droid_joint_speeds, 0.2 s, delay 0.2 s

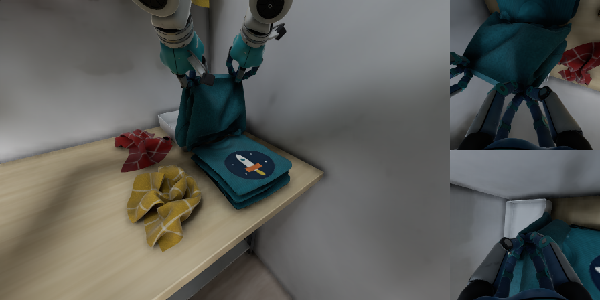R joints 108 18 -115 64 -104 31 94, 675 13 1049, 70 23 -68, -72 17 -68, 1, tips 0 -5 124, 9 0 124, 0 9 124, -11 0 125. L joints 93 42 -91 104 -134 74 -90, 579 128 1047, 73 8 -68, -69 9 -72, 4, tips 0 5 123, 12 0 122, 0 -12 121, -4 0 124. Torso joints 496. Base. Head 5 32. Camera 166 8 1111, 84 7 -53, 9 -100 0

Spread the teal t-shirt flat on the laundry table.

[0.01, 0.10, -0.06, 0.31, -0.37, 0.08, 0.42, 1.00, 0.000, 0.000, 0.000, 0.000, 0.000, 0.000, 0.000, 0.000, 0.000, 0.000, 0.000, 0.000, -0.05, -0.13, -0.03, 0.05, -0.09, 0.11, 0.16, 1.00, 0.000, 0.000, 0.000, 0.000, 0.000, 0.000, 0.000, 0.000, 0.000, 0.000, 0.000, 0.000, 0.000, 0.000, 0.000, 0.00, 0.00, 0.00]
